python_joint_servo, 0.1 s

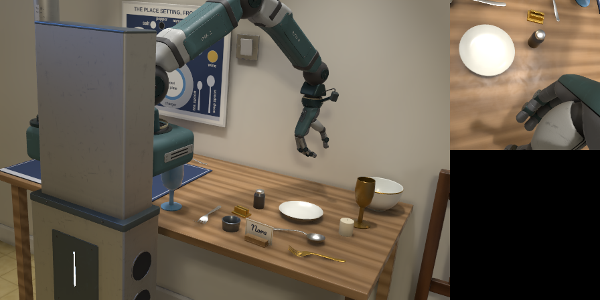R joints 23 47 81 51 -154, 613 -261 161, 38 -46 -80, -53 60 -59, 31, tips 15 24 124, 21 70 125, 4 70 126. Torso joints 668. Base. Camera -804 -706 583, 84 46 -29, 50 -87 6
arm.servo_j([0.403, 0.825, 1.420, 0.895, -2.687])
arm.gripper.move(0.031)
arm.move_thumb(0.015, 0.024, 0.124)
arm.move_index(0.021, 0.070, 0.125)
arm.move_middle(0.004, 0.070, 0.126)
torso.move(0.668)
base.move(0.000, 0.000, 0.000)

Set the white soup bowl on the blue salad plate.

arm.servo_j([0.501, 0.937, 1.211, 0.991, -2.707])
